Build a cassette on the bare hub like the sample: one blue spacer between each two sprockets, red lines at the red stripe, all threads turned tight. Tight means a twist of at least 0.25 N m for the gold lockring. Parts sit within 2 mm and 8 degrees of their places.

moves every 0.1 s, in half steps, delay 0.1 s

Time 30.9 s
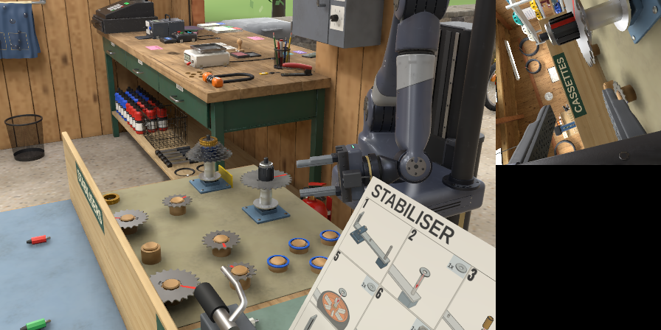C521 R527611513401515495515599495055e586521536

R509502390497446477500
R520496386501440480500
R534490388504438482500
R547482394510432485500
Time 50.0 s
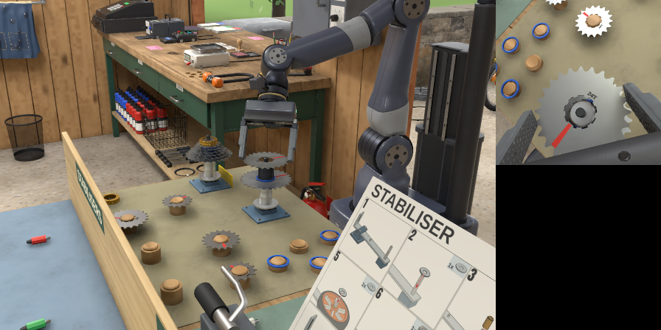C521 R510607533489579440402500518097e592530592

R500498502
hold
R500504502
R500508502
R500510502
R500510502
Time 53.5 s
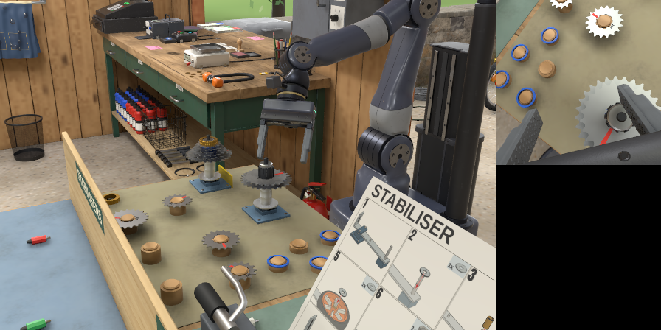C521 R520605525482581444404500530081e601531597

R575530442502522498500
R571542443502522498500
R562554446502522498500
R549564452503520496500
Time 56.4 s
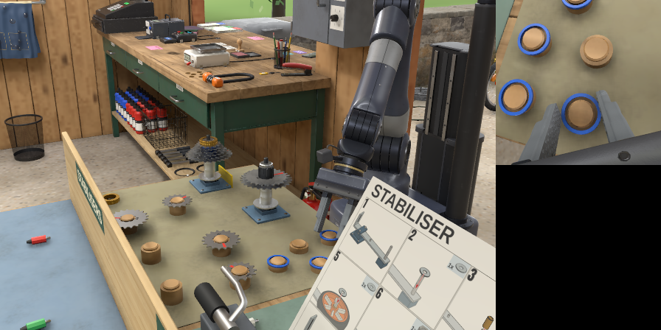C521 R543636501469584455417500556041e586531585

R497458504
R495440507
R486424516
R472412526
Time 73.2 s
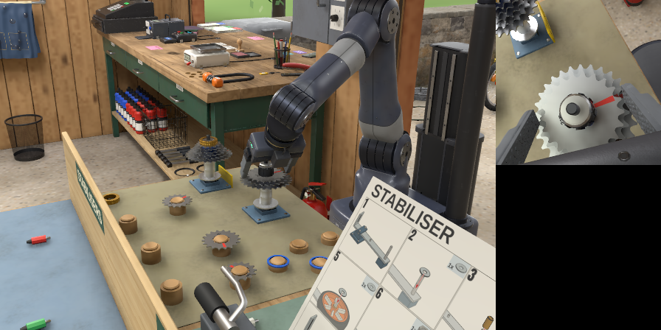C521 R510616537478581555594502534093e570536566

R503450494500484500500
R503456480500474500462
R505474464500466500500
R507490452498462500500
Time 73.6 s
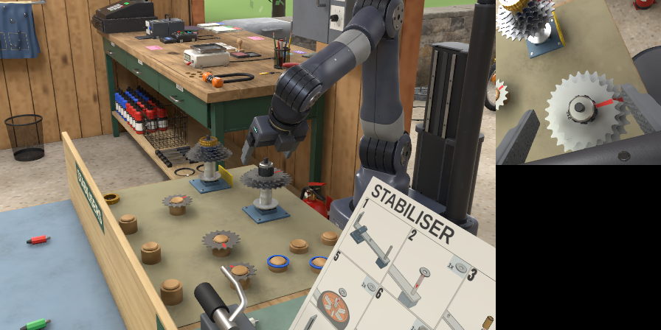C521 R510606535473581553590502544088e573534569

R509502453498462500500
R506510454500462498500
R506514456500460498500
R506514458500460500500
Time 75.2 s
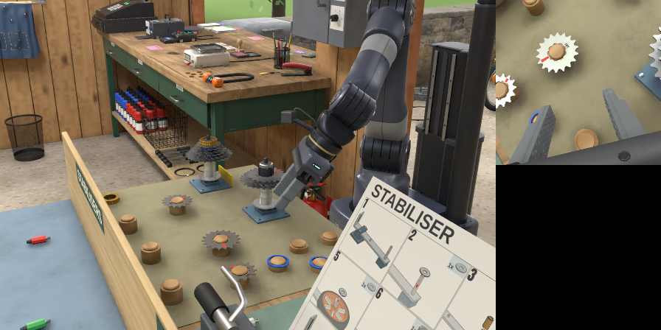C521 R516615496442581497495500600055e580533570

R504520458498462500500
R504522458498460500500
R504526458500460500500
R504528460500464498500
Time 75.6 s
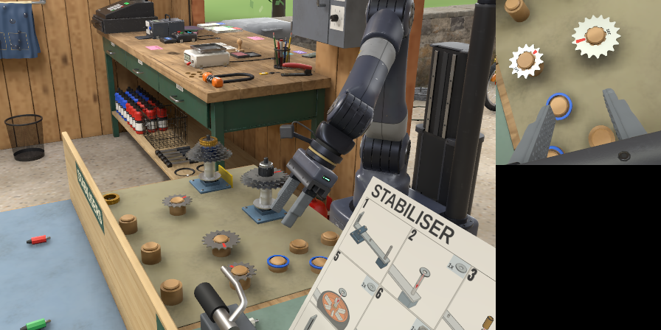C521 R517619488445582482470500595055e579534568

R503530466500468498500
R501530476500476500500
R500530484500486500500
R499520492
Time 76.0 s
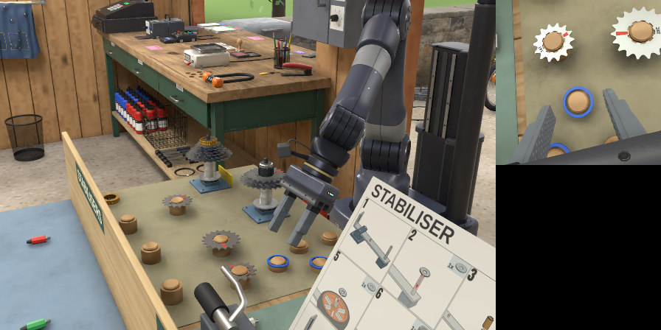C521 R518627479452582469445500583055e576535564

R498510498
hold
hold
hold
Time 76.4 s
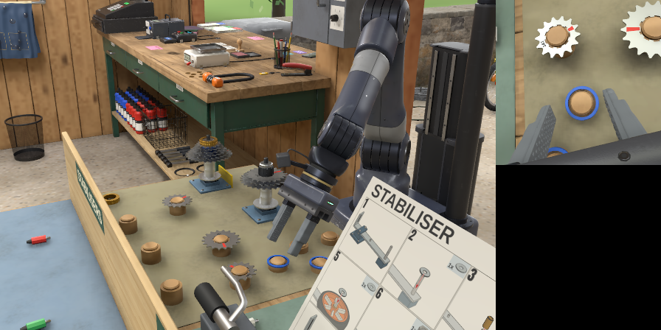C521 R517630478453582468443500582055e575536562

R496508499
R490518497
R489522494
R491520495
R492516497
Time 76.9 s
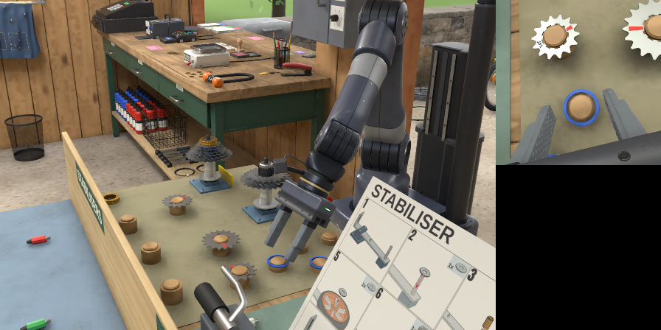C521 R516633477453582468443500582055e574537559

R494514499
hold
hold
R500498502
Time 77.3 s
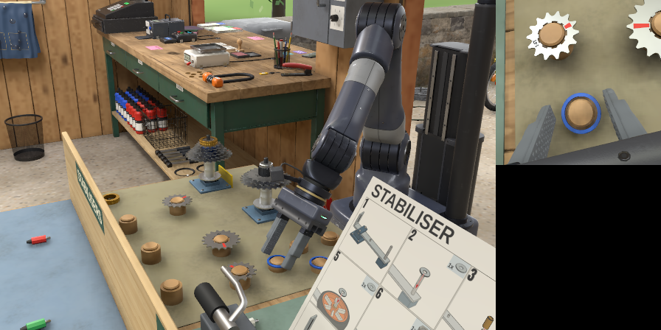C521 R515636476453582468443500582055e572538557

R500498502498498500468
hold
R500498502500500500500
hold
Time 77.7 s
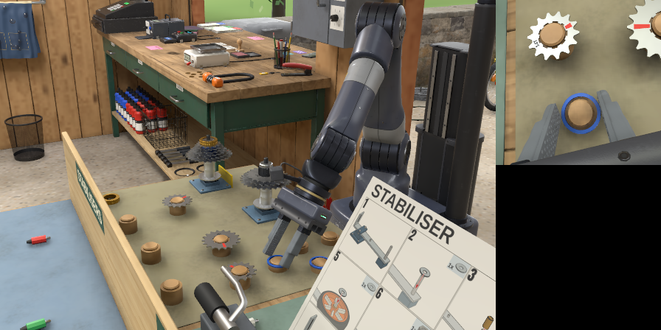C521 R515636476453582467442500582042e572538557

hold
hold
R500492502
R500480502
R499460506
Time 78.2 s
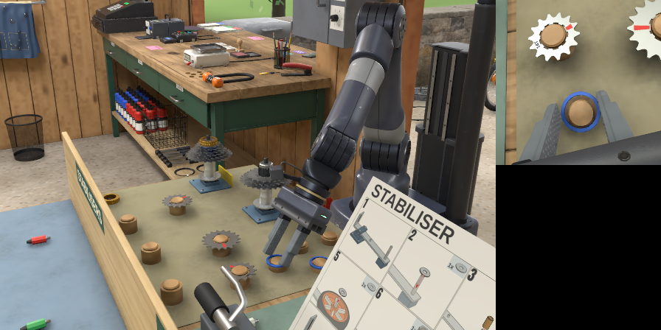C521 R514635476453582467443500582041e572538557

R501440510
R499424522
R497414538
R494414560
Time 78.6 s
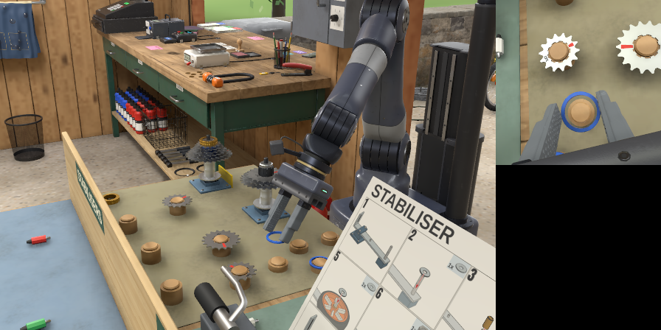C521 R514622479453582467443500582041e575535564

R491428580
R489448591
R490462600
R489472606
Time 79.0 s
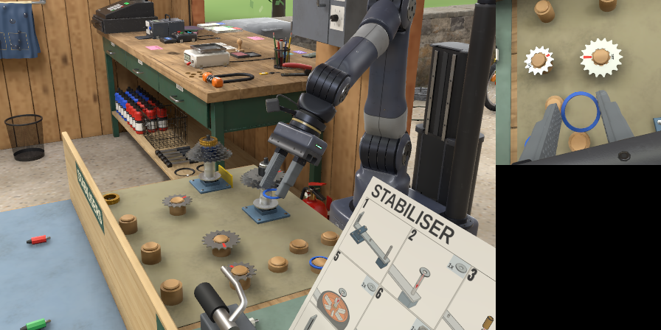C521 R513608494453582467442500582041e582531581

R489478606
R489480608
R489480606
R488488597
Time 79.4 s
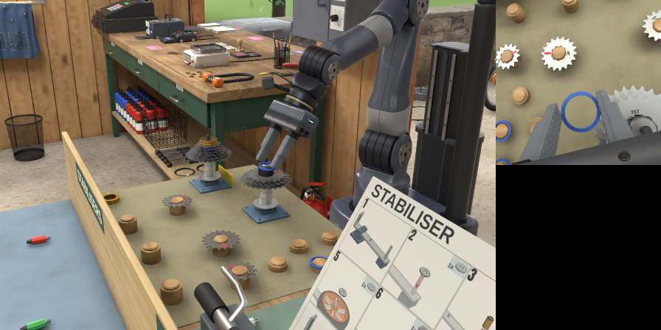C521 R510603519453582467442500582041e593531595

R491504580
R493518551
R497526524
R499522506
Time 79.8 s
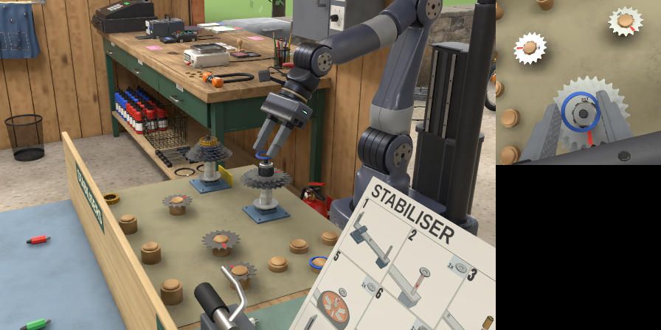C521 R508604534453582467443500582041e602532600

R500510500
hold
R500500500
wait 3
R498500500
hold
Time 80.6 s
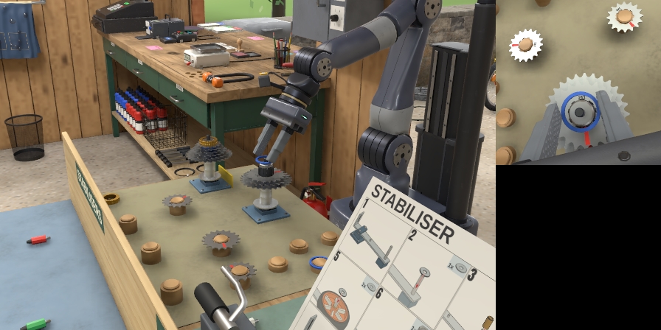C521 R509606534453582467443500582041e602532600

hold
hold
R500502500
R502506502
R504510503498500500500
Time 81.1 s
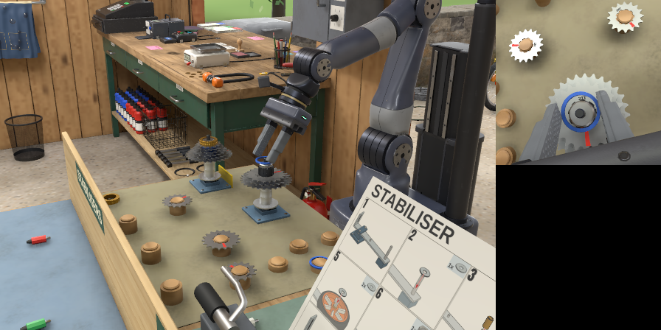C521 R508607534453582467443500582041e601532600

R502510502
R500510500
R500510500
R500512502
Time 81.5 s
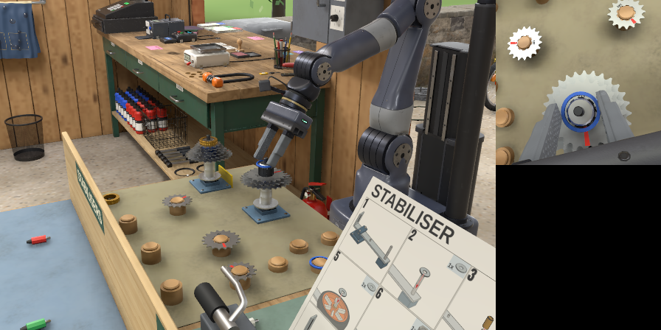C521 R509609534453582467443500582041e601532599

R500512502
R500510500
R500510500
R500512500
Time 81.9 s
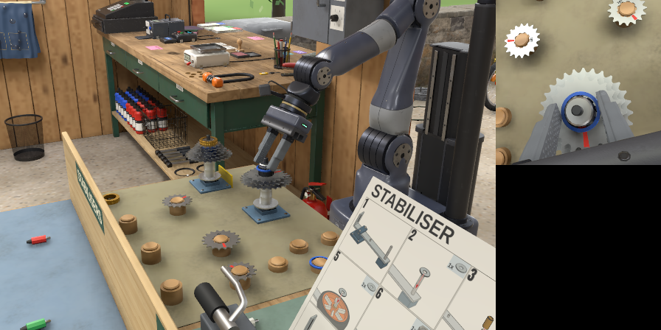C521 R509611534453582467443500582041e600531599

R500512502
R500512502
R500510502
hold
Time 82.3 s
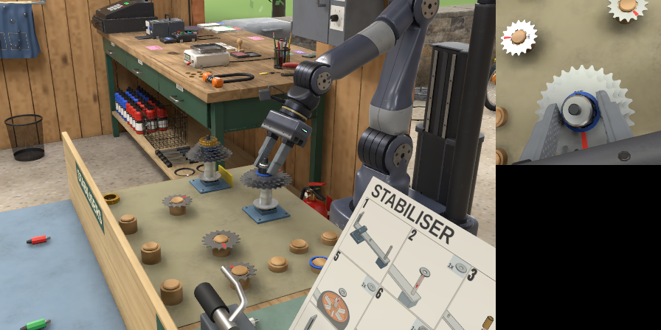C521 R509614534453582467443500582041e599531598

hold
R500500500500500500510
R500500500500500500508
hold
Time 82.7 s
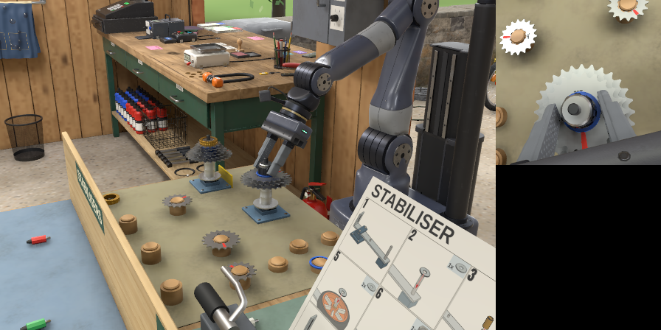C521 R509614534453582467443500582048e599531598

hold
R500500500500500500540
R498488500500500500540
R498472502500500500540
R493460489500504500532
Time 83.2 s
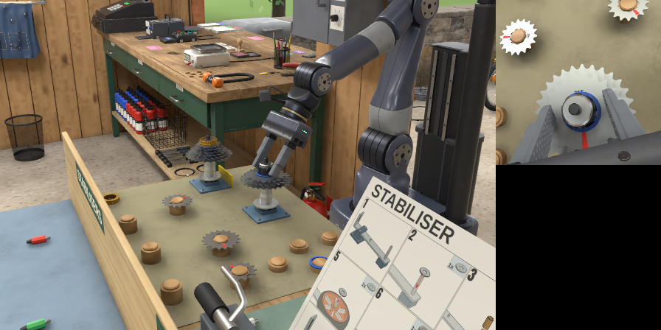C521 R509614534453582467443500582059e599531598

R485456466500510500500
R474474440500516500500
R465502418500522500500
R459524405500526500500
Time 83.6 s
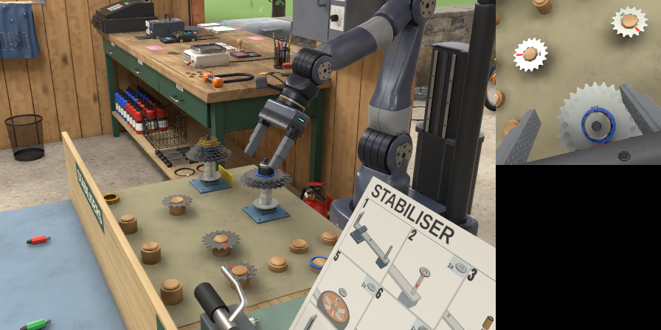C521 R506606527451582470448500586091e596531596

R459534403500528500500
R460538408500528502500
R460542410500528502500
R464546424498524500500
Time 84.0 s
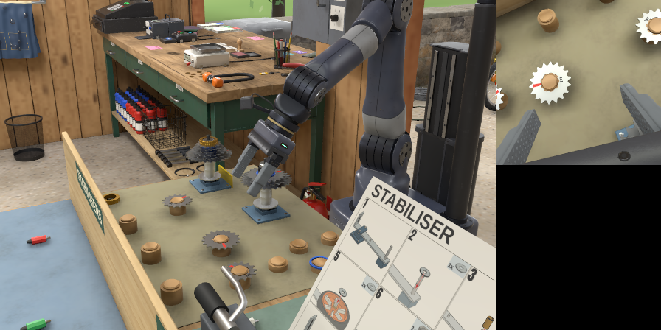C521 R497613506446582481467500594091e578532578

R468552437498520500500
R478546458500514502500
R487538480
R495522495
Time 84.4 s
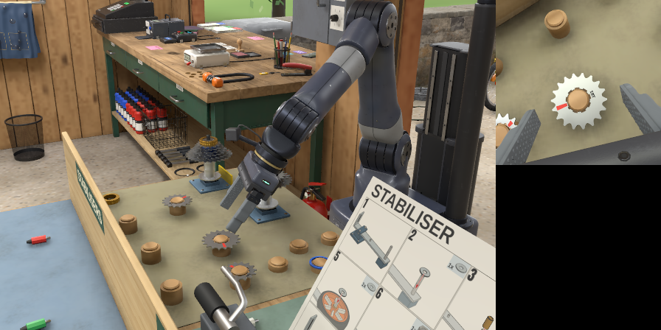C521 R490623492443582490482500598091e567538560

R498510500498500500500
R500500502
hold
hold
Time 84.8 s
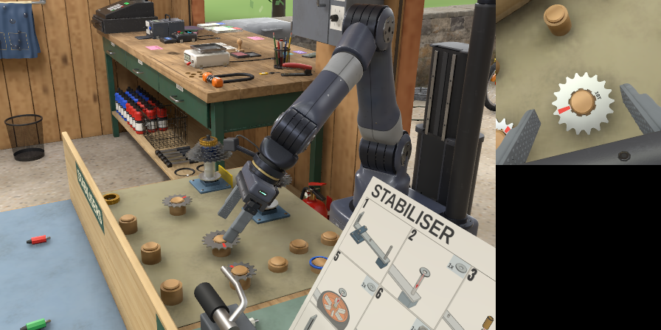C521 R490627491443582490483500598091e566539558

hold
hold
R501498504
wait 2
R500500502
R496508501
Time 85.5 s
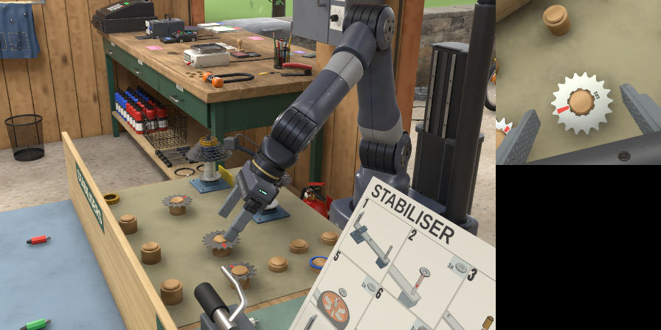C521 R490626491443582490483500598091e566539559

R490518501
R488522500
R488522500
R492518501
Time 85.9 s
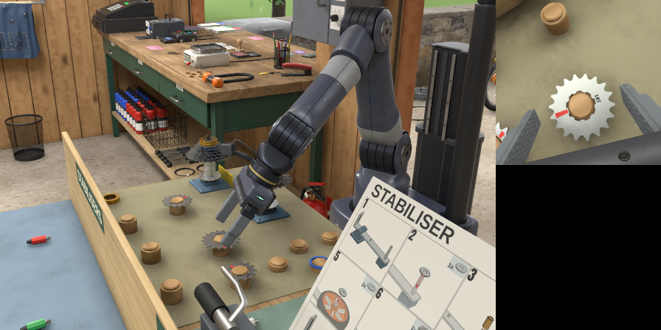C521 R488630491443582490483500598091e564540557

R494510501
R496504501
hold
hold
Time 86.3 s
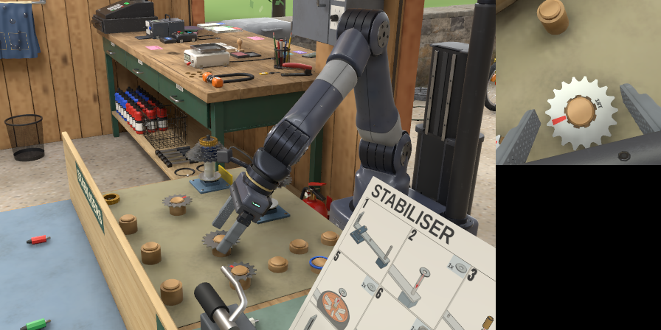C521 R486633491443582490483500598091e563541555

R502498502500500500468
hold
hold
hold
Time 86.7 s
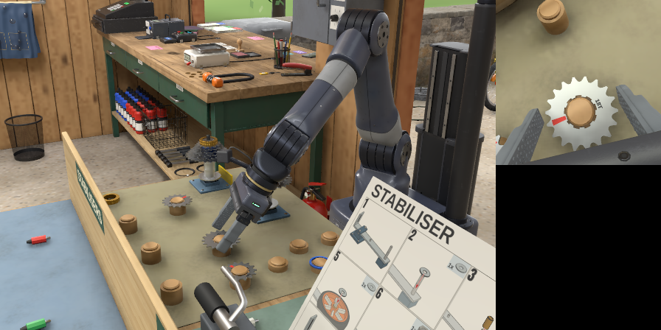C521 R486633491443582490483500598078e563542555

hold
hold
hold
R500486502
R502472502500496500500
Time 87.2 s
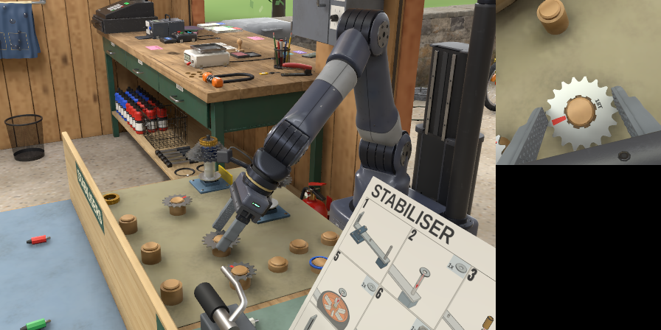C521 R486633491443582490483500598073e563541555

R501462504500486500500
R503458506500478500500
R505454511498470500500
R508454515498464500500
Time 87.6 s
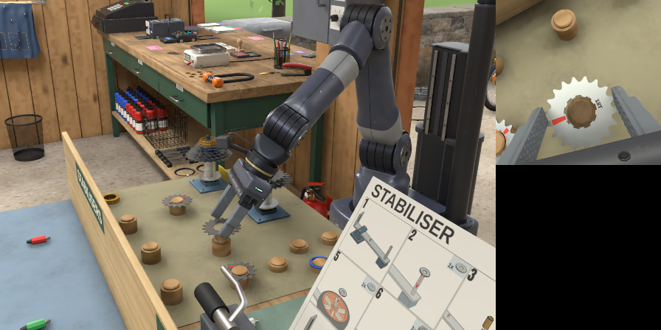C521 R487625491445582483471500596073e565539560

R509456519500462500500
R511458522500464500500
R515464524500462500500
R516468527500462500500
